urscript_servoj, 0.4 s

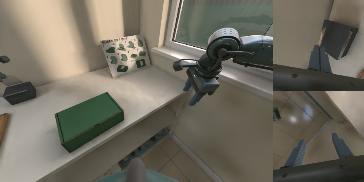R joints 111 54 -98 118 -85 87 -28, 431 -211 199, 21 0 -98, 98 2 21, 60. L joints 105 64 -117 46 -93 39 -67, 600 711 186, 61 42 -67, -55 -39 -74, 0. Torso joints 338. Base. Head 0 39. Camera 115 0 478, 78 0 -63, 0 -100 0
servoj([1.9449, 0.9463, -1.7107, 2.0532, -1.4879, 1.5208, -0.4947]) # right
rq_move(116) # right
servoj([1.8330, 1.1185, -2.0345, 0.7963, -1.6224, 0.6869, -1.1694]) # left
rq_move(255) # left
set_torso([0.338])
set_base([0.000, 0.000, 0.0000])
set_head([-0.0006, 0.6807])

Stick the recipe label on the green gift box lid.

servoj([1.8311, 1.1221, -2.0343, 0.7977, -1.6223, 0.6841, -1.1704]) # left
set_base([0.000, 0.000, 0.0004])
set_head([-0.0020, 0.6805])
